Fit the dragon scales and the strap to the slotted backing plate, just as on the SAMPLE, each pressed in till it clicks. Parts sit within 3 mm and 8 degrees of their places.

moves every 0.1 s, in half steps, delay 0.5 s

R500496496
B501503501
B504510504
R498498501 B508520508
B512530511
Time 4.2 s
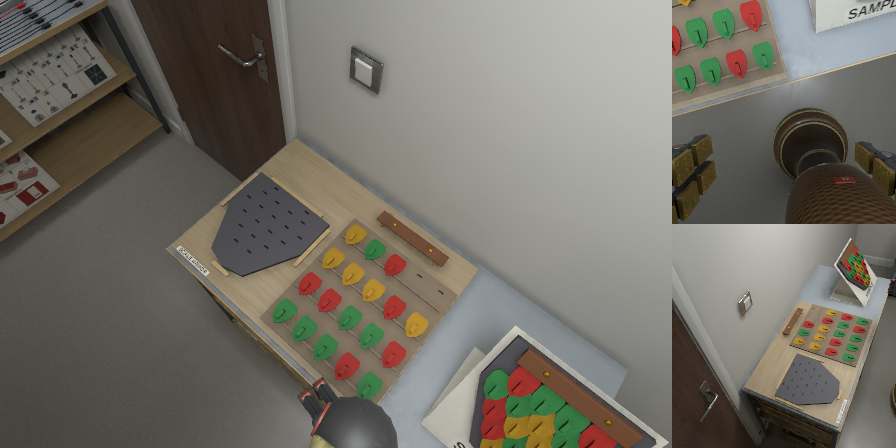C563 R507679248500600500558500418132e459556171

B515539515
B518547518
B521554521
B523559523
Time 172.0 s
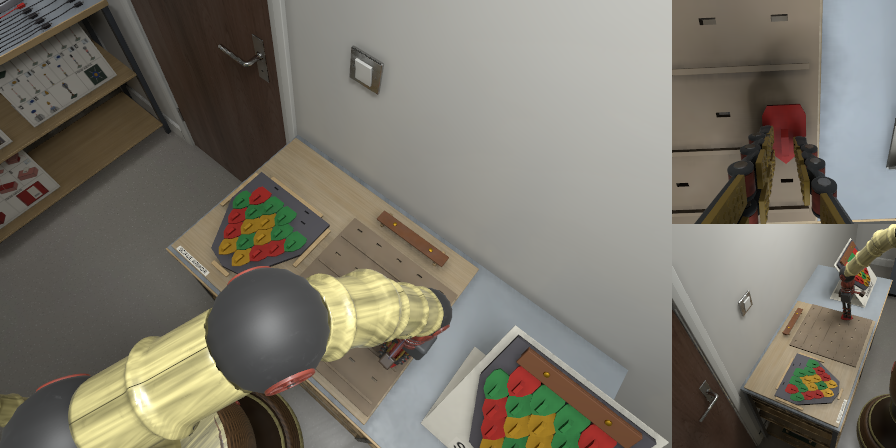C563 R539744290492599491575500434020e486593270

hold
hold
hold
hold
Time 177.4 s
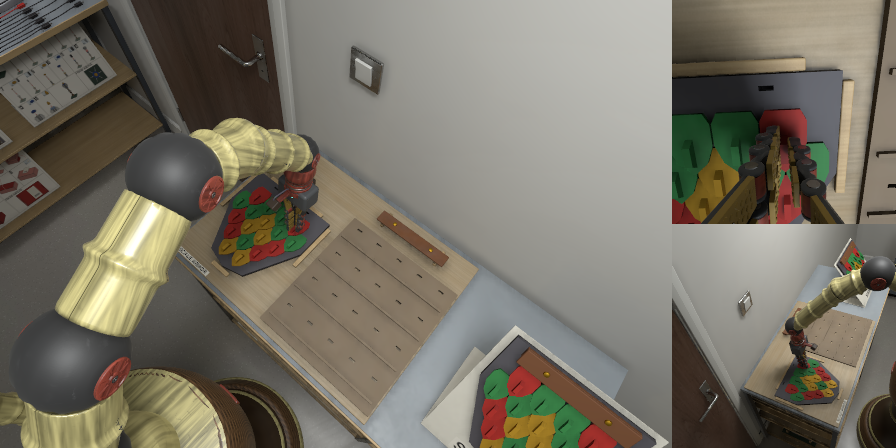C563 R479745377490599490575500433007e453602317

R499498496503500497500
R499496496
hold
hold
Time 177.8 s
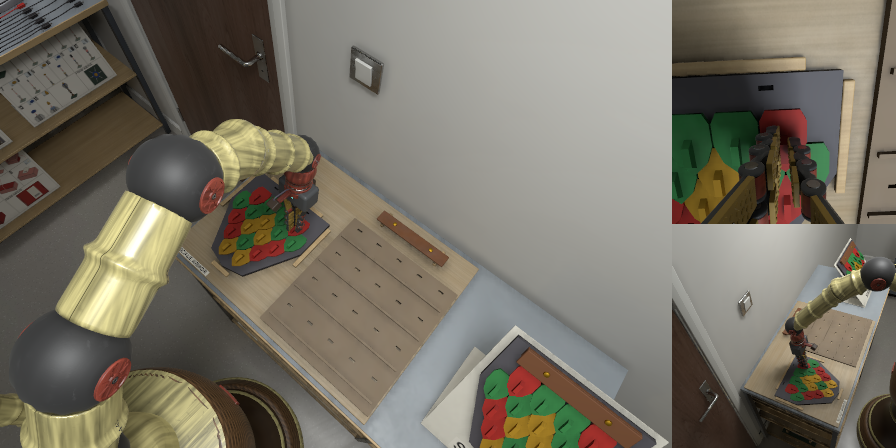C563 R479745377490599489575500433007e453603317

hold
hold
hold
R499490496501506497500
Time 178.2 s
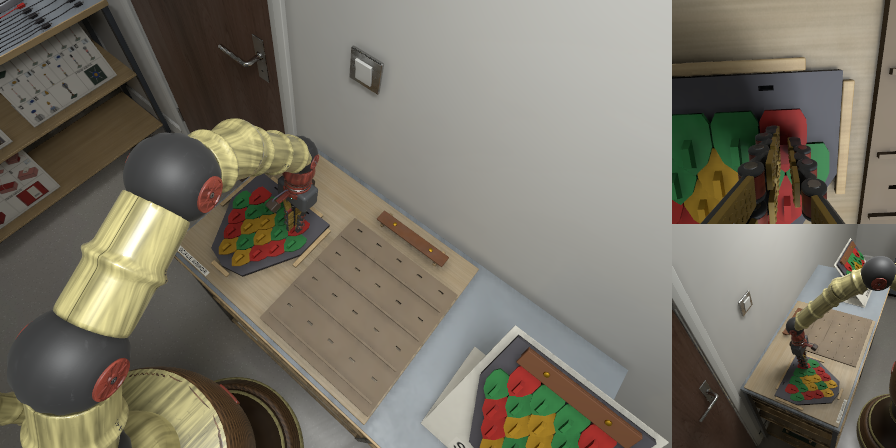C563 R479745377491599491575500433012e452601316

R501480496501514497500
R510464497501524497500
R522454495499532498533
R546456494499536498500
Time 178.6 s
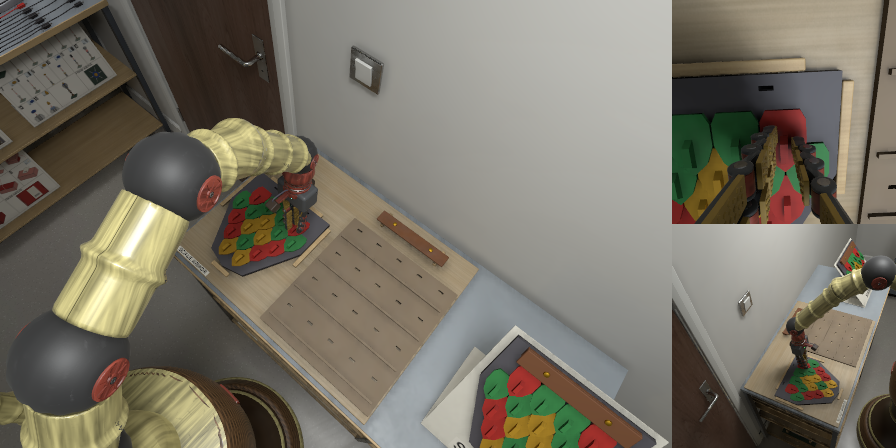C563 R479745377492599491574500433019e452601316

R568466491501536497500
R582482488501538497500
R587490491499538496500
R587494491499538496500
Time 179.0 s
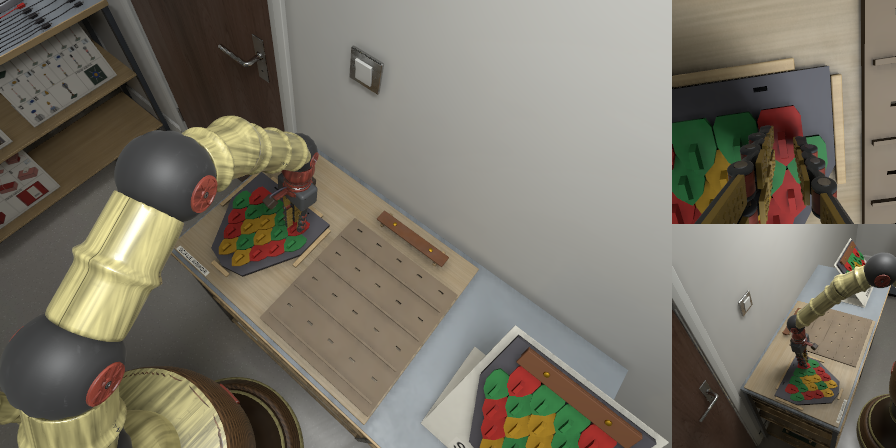C563 R482738377492599493561499420020e452597313

R587494491501538496500
R587496489501538496500
R587496491501538496500
R587498489501540496500
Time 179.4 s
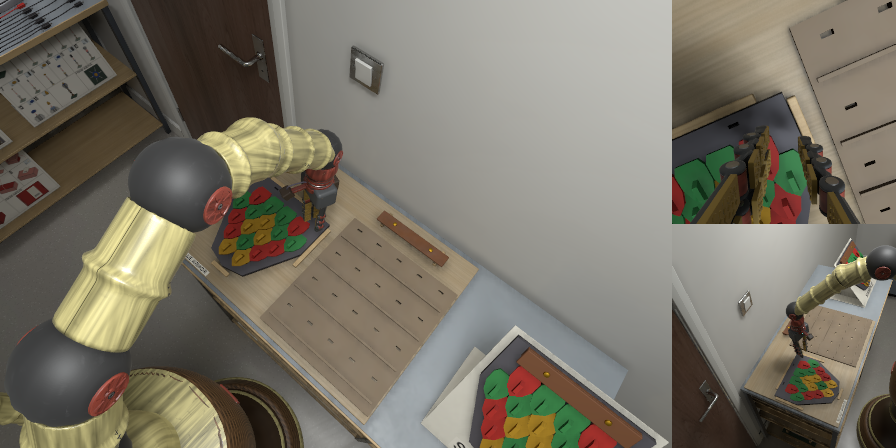C563 R497735375492600495540498408038e460598310

R587498489501540496500
R587496491501538496500
R589494490500538494500
R589498488500538494500
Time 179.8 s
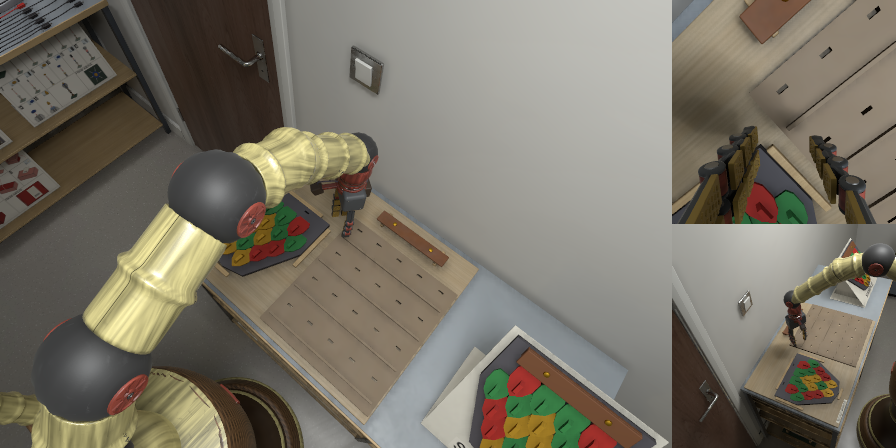C563 R516735373493600496513497401053e469602309

R587498489501538496500
R585500490501538496500
R583504490503538495500
R569512493503536495500
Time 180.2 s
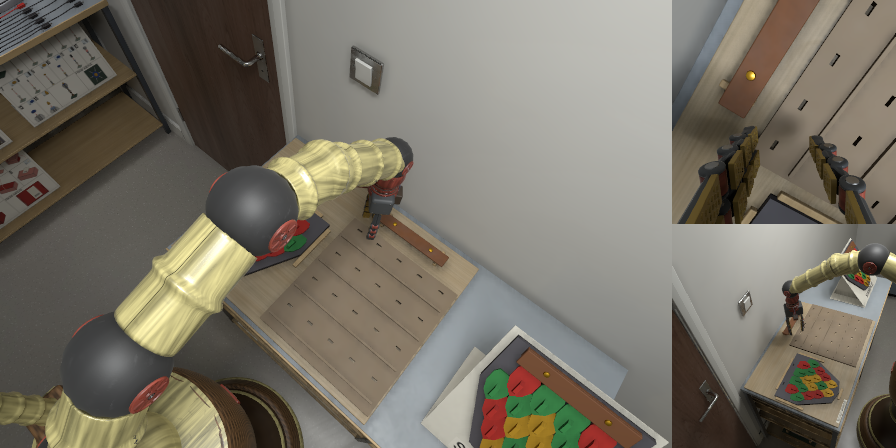C563 R534735372495600498484497401053e478607308

R553518494501536496500
R526518496501534496500
R510516497501532496500
R499506498501520496500
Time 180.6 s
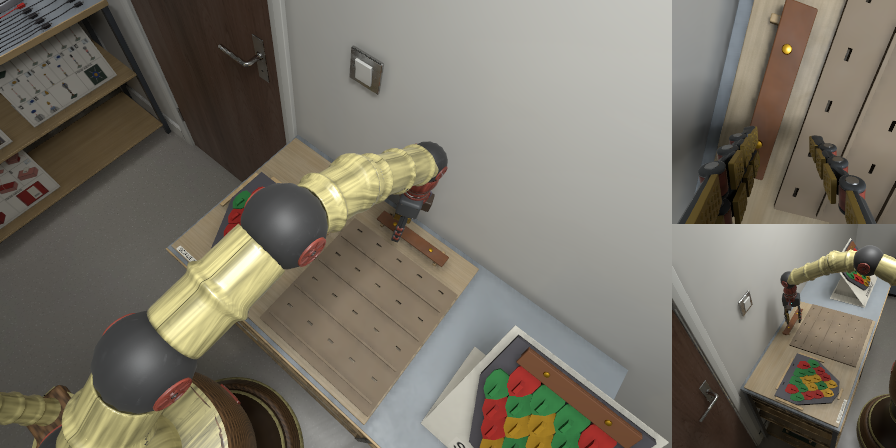C563 R555736369497600500454498411053e486615306

hold
hold
hold
hold
